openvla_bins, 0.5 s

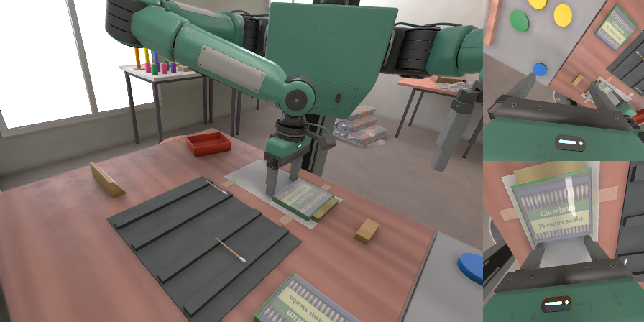R 97 52 607, -6 87 48, -69 31 -65, 82. L 302 12 300, -6 87 49, -94 -22 28, 110. Camera 351, 6 -87 -49

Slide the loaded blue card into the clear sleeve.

128 127 128 128 128 128 190 128 128 128 128 128 128 255
